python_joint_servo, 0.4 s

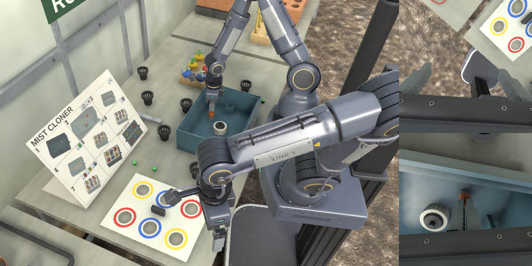R joints 10 37 -7 120 -41 23 23, 375 -283 66, 0 0 -100, -1 -100 0, 2. L joints 4 -4 -19 106 -21 71 4, 320 400 325, 0 0 -100, 35 -94 0, 110. Torso joints 583. Base. Camera 312 792 1025, 7 -69 -72, -99 -13 3
right.servo_j([0.177, 0.642, -0.127, 2.092, -0.723, 0.406, 0.398])
right.gripper.move(0.002)
left.servo_j([0.063, -0.072, -0.329, 1.858, -0.366, 1.232, 0.063])
left.gripper.move(0.110)
torso.move(0.583)
base.move(0.000, 0.000, 0.000)

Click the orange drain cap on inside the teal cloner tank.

right.servo_j([0.175, 0.657, -0.136, 2.090, -0.729, 0.392, 0.405])
right.gripper.move(0.000)
